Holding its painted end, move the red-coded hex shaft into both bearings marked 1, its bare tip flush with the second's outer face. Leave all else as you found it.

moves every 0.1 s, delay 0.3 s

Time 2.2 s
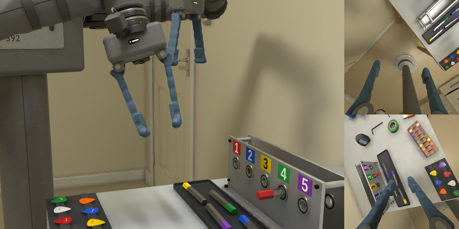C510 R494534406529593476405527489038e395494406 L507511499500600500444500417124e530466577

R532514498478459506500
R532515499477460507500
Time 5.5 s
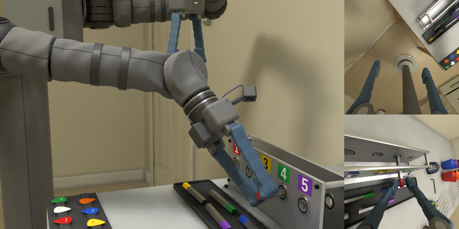C510 R535560399552574457524439424024e418499428 L507511499500600500444500417124e530466577

hold
hold
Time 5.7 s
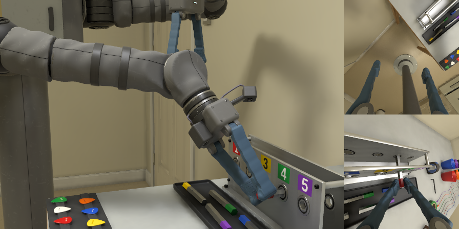C510 R535560399552574457524439424011e418499428 L507511499500600500444500417124e530466577

R496500499
R492500497
R487500496
R483500494
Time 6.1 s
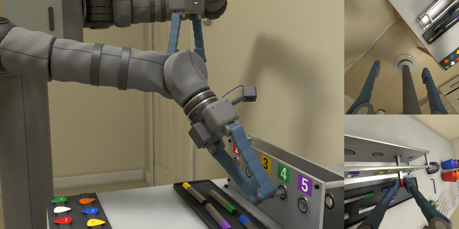C510 R535560399552574457524439424011e418499428 L507511499500600500444500417124e530466577

R479500493
R476500492
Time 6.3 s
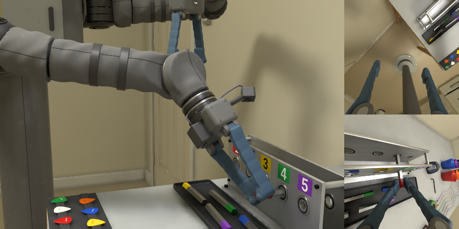C510 R534560398553574457524439424011e417499427 L507511499500600500444500417124e530466577

R474500491
R473500492
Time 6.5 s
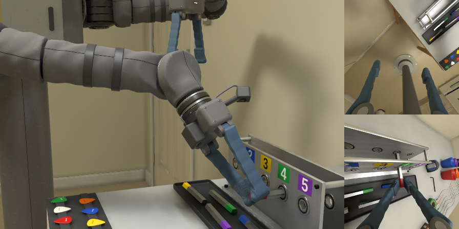C510 R530560397552574457524439425011e412500422 L507511499500600500444500417124e530466577

R477500498
R481500506
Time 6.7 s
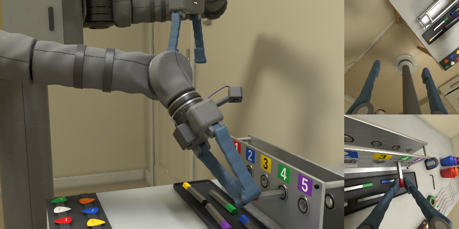C510 R527560396553573457524439425011e410500420 L507511499500600500444500417124e530466577

R484500518499500500500
R484500528
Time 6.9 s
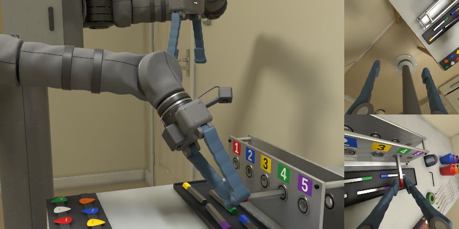C510 R522560395553573457524439425011e405501416 L507511499500600500444500417124e530466577

R483500538
R482500545499500500500
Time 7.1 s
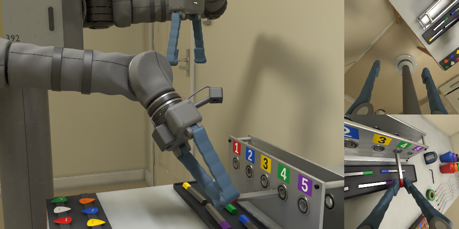C510 R519560395553573457524439424011e402501414 L507511499500600500444500417124e530466577

R482500550499500500500
R483500551498500500500
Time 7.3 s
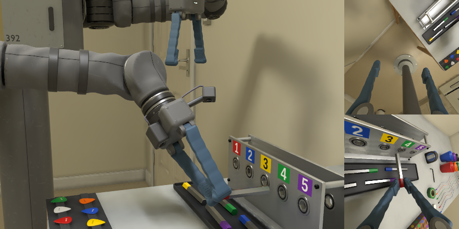C510 R516560399553573457524438425011e400502413 L507511499500600500444500417124e530466577

R486500549
R489500545
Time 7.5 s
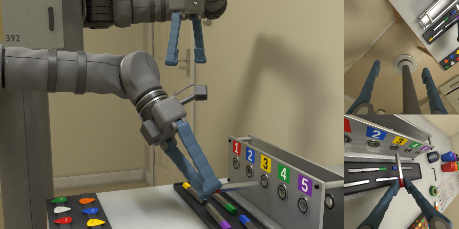C510 R513560407553573456524438425011e398504412 L507511499500600500444500417124e530466577

R492500538499500500500
R495500531
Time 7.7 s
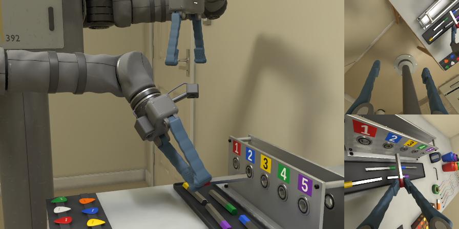C510 R510560416553572456524437426011e398506413 L507511499500600500444500417124e530466577

R498500522
R501500515
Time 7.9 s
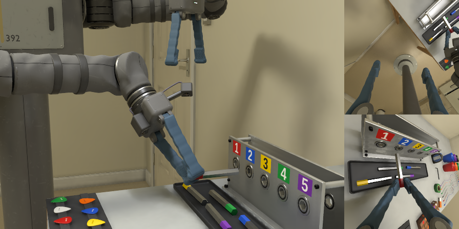C510 R508560424553572455524437426011e399507414 L507511499500600500444500417124e530466577

R503500508
R503500504500500499500
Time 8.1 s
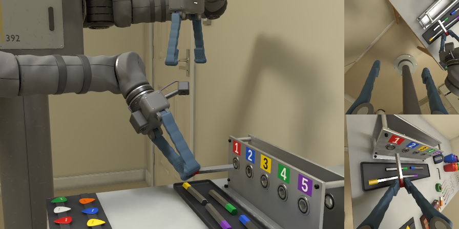C510 R506560431553571455524436427011e401509417 L507511499500600500444500417124e530466577

hold
hold
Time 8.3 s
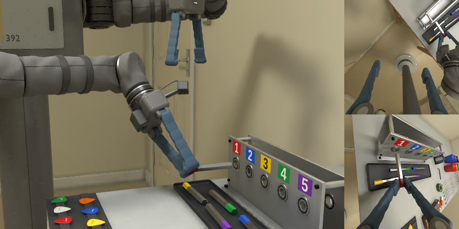C510 R506560433553571455524436427011e402509417 L507511499500600500444500417124e530466577

hold
hold
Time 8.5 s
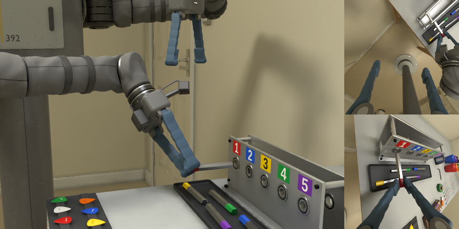C510 R507560434553571454524436427011e402509418 L507511499500600500444500417124e530466577

R501499500
R502499500
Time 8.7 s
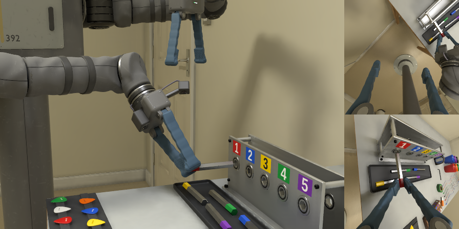C510 R507560434554571454523436427011e402509418 L507511499500600500444500417124e530466577

R503499501
R503500501
R503500501
R504500501
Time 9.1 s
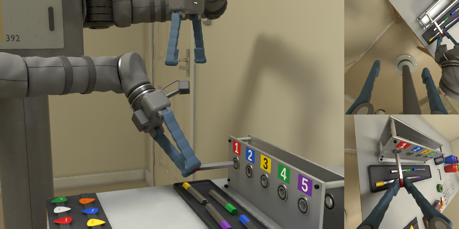C510 R507560434554571454523436427011e402509418 L507511499500600500444500417124e530466577

R504500501
R504499501
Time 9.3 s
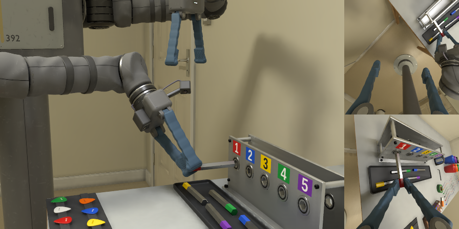C510 R508560434554571455523436427011e403509418 L507511499500600500444500417124e530466577

R504499501
R505500502
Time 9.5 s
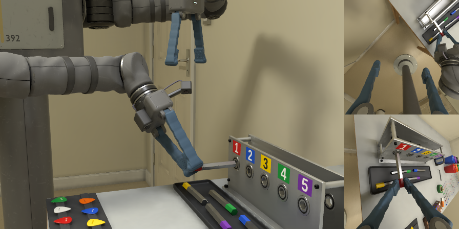C510 R509560434554571455523436427011e404509419 L507511499500600500444500417124e530466577

R506500502501500500500
R506500502503500500500
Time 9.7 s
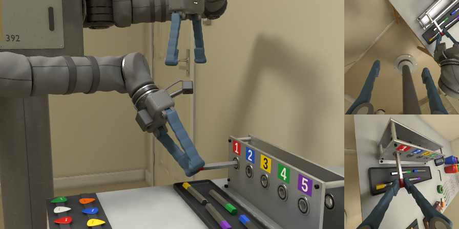C510 R509560434554571455523436427011e404509419 L507511499500600500444500417124e530466577

R506500502506500501500
R507500503508500502500
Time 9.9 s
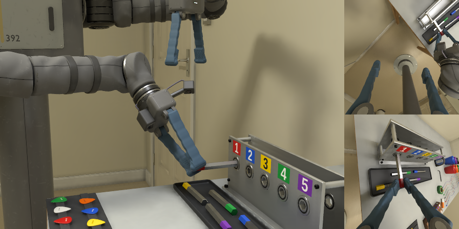C510 R510560435554571455523436427011e405509420 L507511499500600500444500417124e530466577

R507500503510500503500
R506500503512500504500
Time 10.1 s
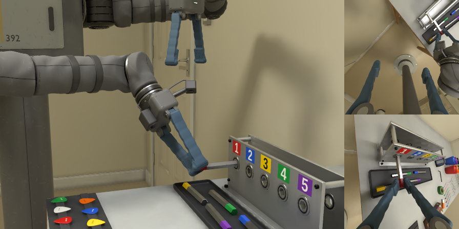C510 R511560435554572455524437426011e405509420 L507511499500600500444500417124e530466577

R506500503512500504500
R506500503512501504500
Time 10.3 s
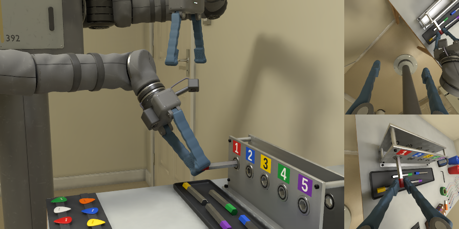C510 R512560435553574459524440424011e406508420 L507511499500600500444500417124e530466577

R506500503512501503500
R506500503512500503500
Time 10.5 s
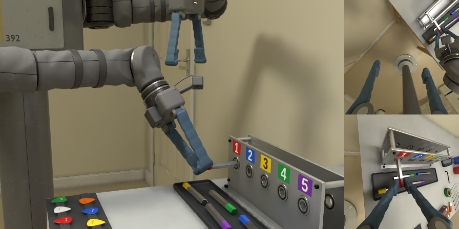C510 R514560436551578464526446420011e407507420 L507511499500600500444500417124e530466577

R506500502512500503500
R506500502511500503500
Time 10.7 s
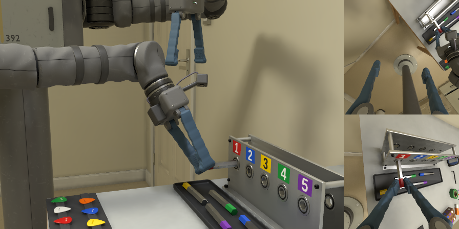C510 R515560436549582470527453416011e407506420 L507511499500600500444500417124e530466577

R507500502508500502500
R506500502505500501500
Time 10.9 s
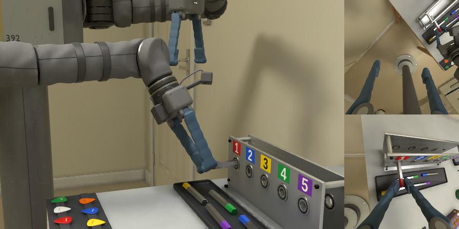C510 R516560437547585476528460412011e408506421 L507511499500600500444500417124e530466577

R506500502
R506500502
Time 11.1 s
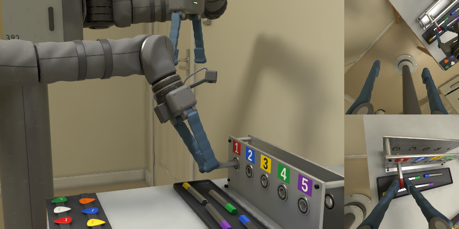C510 R517561437545587482528467410011e409505421 L507511499500600500444500417124e530466577

R506500502500501500500
R505500501
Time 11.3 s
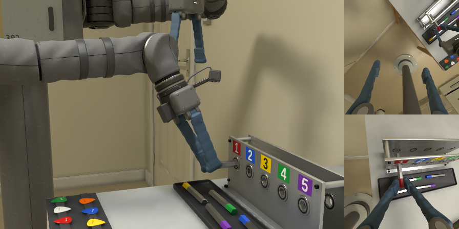C510 R518561438544589486529471409011e410504422 L507511499500600500444500417124e530466577

R504500501
R504500501
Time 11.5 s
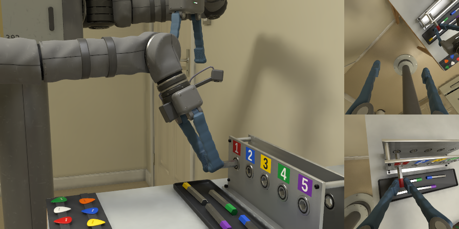C510 R519561438544589486529472409011e410504422 L507511499500600500444500417124e530466577

R504500501
R505500501
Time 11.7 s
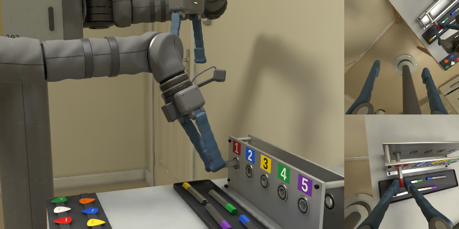C510 R520561439544589486529472408011e411504423 L507511499500600500444500417124e530466577

R505500501
R503500501
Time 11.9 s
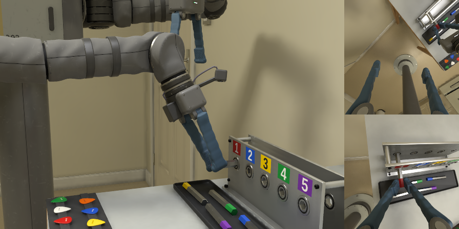C510 R521561439544589486529472408011e412504424 L507511499500600500444500417124e530466577

R502500500
R501500500
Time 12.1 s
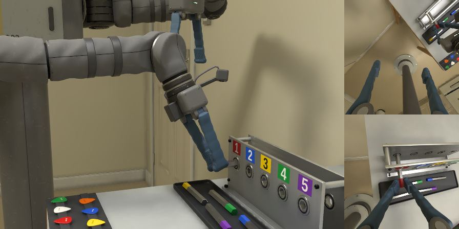C510 R521560439544589486529472408011e413504424 L507511499500600500444500417124e530466577

hold
hold
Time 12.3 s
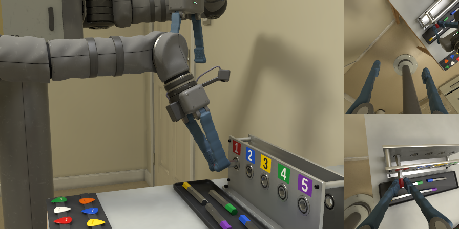C510 R522560439544589486529472408011e413504425 L507511499500600500444500417124e530466577

R500500500500500500540
R500500500500500500540
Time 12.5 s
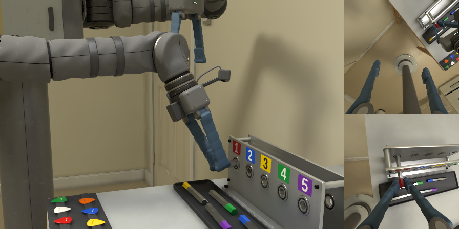C510 R522560439544589486529472408011e413504425 L507511499500600500444500417124e530466577

R500500500500500500540
R500500500500500500540
R500500500500500500540
R500500500500500500540
R500500500500500500518
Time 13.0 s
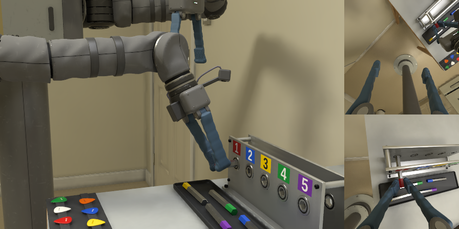C510 R522560439544589486529472408014e413504425 L507511499500600500444500417124e530466577

hold
hold
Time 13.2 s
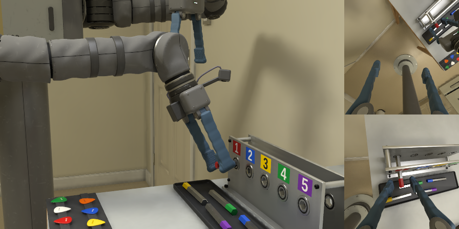C510 R522560439544589486529472408051e413504425 L507511499500600500444500417124e530466577

hold
R499499500
